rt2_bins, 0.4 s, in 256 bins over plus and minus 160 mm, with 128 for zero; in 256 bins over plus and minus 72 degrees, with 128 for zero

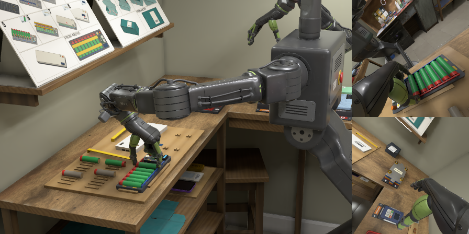R 267 -381 266, 0 0 -100, 100 0 0, 96, tips 15 -12 123, 21 106 124, 4 106 125, -13 107 122, -28 104 102. L 414 327 41, -1 1 -100, 100 10 -1, 41, tips 15 -8 124, 15 -83 125, 7 -45 63, -10 -43 56, -22 -42 51. Base. Camera -307 1585 721, 41 -84 -35, -90 -43 -3

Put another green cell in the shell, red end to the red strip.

0 128 128 128 128 128 128 0 128 128 128 128 128 128 128 128 128 128 128 128 128 128 128 128 128 128 128 128 128 128 127 140 128 128 116 129 128 128 128 128 128 128 128 128 128 128 128 128
